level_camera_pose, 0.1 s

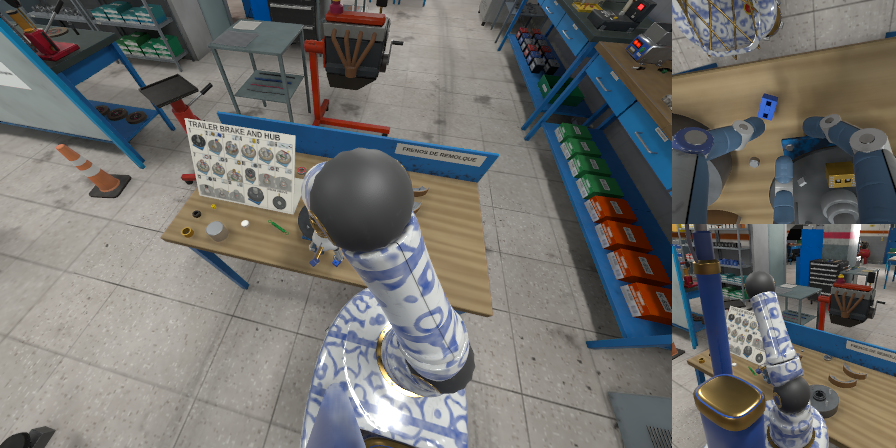R -19 689 317, 5 100 3, -61 0 80, 41, tips 0 -29 146, 25 14 146, -25 14 146. Base. Head 14 59. Camera 1598, 0 85 52, 100 0 0
R495672329505600503439500580041t500500500i500500500m500500500 B500500500 E500500

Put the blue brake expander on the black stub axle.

R499676328503600502453500588042m499500500
